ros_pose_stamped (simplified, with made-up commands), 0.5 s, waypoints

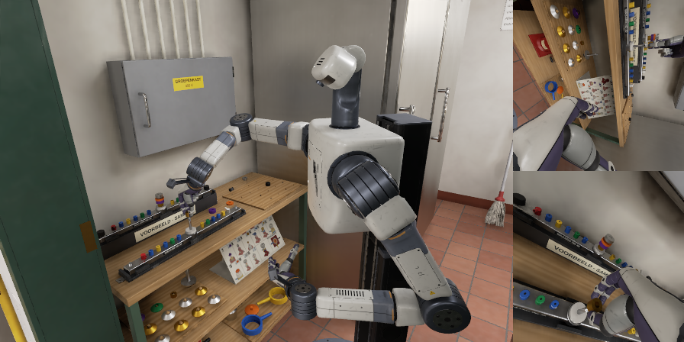R 550 -262 122, 0 0 -100, 58 -82 0, 16, tips 15 31 124, 24 63 125, 6 61 125, -10 43 56, -22 41 51. L 215 -46 53, -29 -92 26, -64 38 66, 96, tips 15 12 123, 21 -106 124, 4 -106 125, -13 -107 122, -28 -104 102. Base. Camera 330 808 662, -4 -94 -34, -100 6 -4
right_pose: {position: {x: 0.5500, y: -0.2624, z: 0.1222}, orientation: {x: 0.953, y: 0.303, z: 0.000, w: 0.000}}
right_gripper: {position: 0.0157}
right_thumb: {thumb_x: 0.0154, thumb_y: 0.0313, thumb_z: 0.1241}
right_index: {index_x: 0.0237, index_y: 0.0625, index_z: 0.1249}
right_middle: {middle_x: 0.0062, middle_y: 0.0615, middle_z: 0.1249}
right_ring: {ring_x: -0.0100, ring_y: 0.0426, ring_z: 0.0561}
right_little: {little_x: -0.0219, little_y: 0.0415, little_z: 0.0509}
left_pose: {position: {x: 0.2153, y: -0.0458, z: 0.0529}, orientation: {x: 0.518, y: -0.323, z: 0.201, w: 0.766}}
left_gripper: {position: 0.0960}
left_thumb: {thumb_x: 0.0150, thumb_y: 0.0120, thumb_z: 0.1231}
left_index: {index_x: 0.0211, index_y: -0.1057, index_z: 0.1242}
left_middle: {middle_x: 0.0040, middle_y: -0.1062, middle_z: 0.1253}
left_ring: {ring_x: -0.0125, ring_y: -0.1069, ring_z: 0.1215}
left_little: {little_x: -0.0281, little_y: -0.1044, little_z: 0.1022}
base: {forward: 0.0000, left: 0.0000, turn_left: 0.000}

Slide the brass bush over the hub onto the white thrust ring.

right_pose: {position: {x: 0.5498, y: -0.2625, z: 0.1088}, orientation: {x: 0.952, y: 0.307, z: -0.002, w: 0.002}}
right_gripper: {position: 0.0011}
right_thumb: {thumb_x: 0.0169, thumb_y: 0.0445, thumb_z: 0.1200}
right_index: {index_x: 0.0224, index_y: 0.0546, index_z: 0.1222}
right_middle: {middle_x: 0.0057, middle_y: 0.0568, middle_z: 0.1227}
right_ring: {ring_x: -0.0096, ring_y: 0.0414, ring_z: 0.0571}
right_little: {little_x: -0.0211, little_y: 0.0406, little_z: 0.0515}
left_pose: {position: {x: 0.2154, y: -0.0457, z: 0.0532}, orientation: {x: 0.519, y: -0.325, z: 0.201, w: 0.764}}
base: {forward: 0.0000, left: 0.0000, turn_left: -0.001}
